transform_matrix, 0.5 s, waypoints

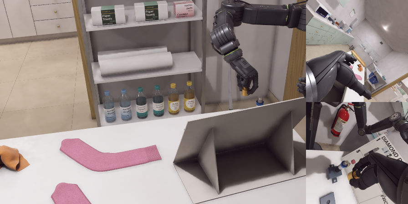R 488 -43 1001, 1 -1 -100, -41 91 -1, 19, tips 12 21 104, 20 53 105, 6 53 105, -9 36 47, -18 35 43. L 510 234 1182, 38 -92 0, -92 -38 5, 81, tips 13 10 103, 18 -89 104, 3 -89 105, -11 -90 102, -24 -88 86. Camera 1203 842 1613, -33 -80 -50, -91 41 -6
right matrix: -0.914 -0.407 0.012 0.488 -0.407 0.914 -0.005 -0.043 -0.009 -0.010 -1.000 1.001; gripper: 0.019; thumb: 0.012 0.021 0.104; index: 0.020 0.053 0.105; middle: 0.006 0.053 0.105; ring: -0.009 0.036 0.047; little: -0.018 0.035 0.043
left matrix: 0.047 -0.923 0.382 0.510 0.022 -0.381 -0.924 0.234 0.999 0.052 0.003 1.182; gripper: 0.081; thumb: 0.013 0.010 0.103; index: 0.018 -0.089 0.104; middle: 0.003 -0.089 0.105; ring: -0.011 -0.090 0.102; little: -0.024 -0.088 0.086

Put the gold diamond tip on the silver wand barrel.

right matrix: -0.739 -0.674 0.006 0.442 -0.674 0.739 -0.003 -0.019 -0.003 -0.006 -1.000 0.993; gripper: 0.004; thumb: 0.013 0.034 0.101; index: 0.019 0.048 0.104; middle: 0.005 0.046 0.103; little: -0.017 0.034 0.044
left matrix: 0.046 -0.923 0.382 0.510 0.022 -0.381 -0.924 0.233 0.999 0.051 0.003 1.182
